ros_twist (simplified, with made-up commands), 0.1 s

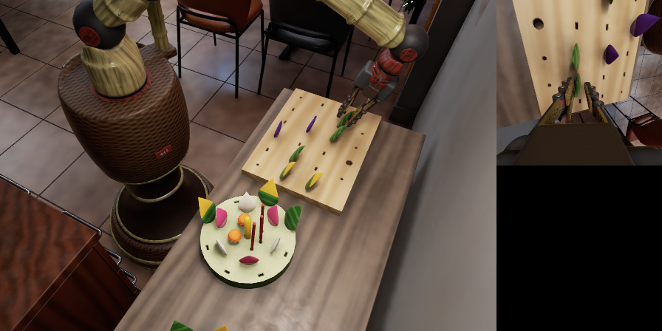R 565 437 899, -29 -11 -95, -89 -34 31, 23. Base. Camera 935 -266 1640, -46 39 -80, 66 75 -1

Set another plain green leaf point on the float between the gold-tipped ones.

twist: {linear: {x: -0.015, y: -0.005, z: -0.052}, angular: {x: 0.00, y: 0.00, z: 0.00}}
gripper: {position: 0.023}
cmd_vel: {linear: {x: 0.000, y: 0.000}, angular: {z: 0.00}}
